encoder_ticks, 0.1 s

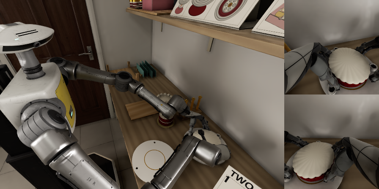R joints 31 49 -22 89 49 -55 56, 758 -390 45, 17 48 -86, 93 -35 -1, 97, tips 9 -6 134, 25 110 135, 6 106 136, -11 102 131. L joints 82 -3 -88 41 57 -33 92, 781 -271 45, -2 -51 -86, -100 1 1, 104, tips 9 11 133, 25 -114 134, 6 -113 135, -11 -113 131. Torso joints 652. Base. Camera 281 -651 709, 29 76 -58, 93 -37 -2
2401,2610,1796,3059,2600,1420,2685,97,9,-6,134,25,110,135,6,106,136,-11,102,131,2981,2009,1044,2513,2694,1669,3091,104,9,11,133,25,-114,134,6,-113,135,-11,-113,131,652,0,0,2048

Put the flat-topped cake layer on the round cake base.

2398,2620,1802,3061,2614,1419,2677,104,9,-10,133,24,114,134,6,113,135,-11,112,131,2977,2038,1049,2559,2671,1658,3111,104,9,10,133,25,-113,134,6,-113,135,-11,-113,131,652,0,0,2048
